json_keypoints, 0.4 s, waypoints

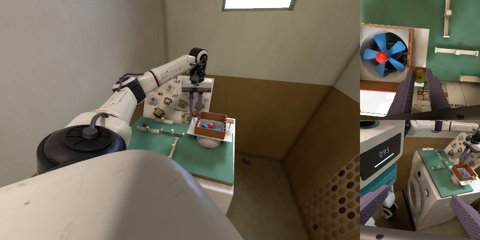R 334 -119 442, -26 77 -58, 92 38 8, 128. L 447 570 161, 0 0 -100, -85 52 0, 24. Base. Head 63 36. Camera 110 78 537, 37 72 -58, 89 -46 0
{"right": {"points": [365.5, -211.1, 512.0, 266.0, -146.6, 435.8, 402.6, -91.0, 448.3]}, "left": {"points": [446.4, 569.9, 280.9, 427.9, 581.3, 160.8, 465.7, 558.4, 160.9]}, "base": [0.0, 0.0, 0.000], "head": [1.095, 0.624]}

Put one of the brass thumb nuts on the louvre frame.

{"right": {"points": [365.8, -210.8, 512.0, 266.3, -146.3, 435.8, 402.9, -90.7, 448.2]}, "left": {"points": [446.6, 570.2, 278.9, 446.2, 579.9, 158.9, 447.6, 559.8, 158.9]}, "base": [-0.1, 0.0, 0.001]}
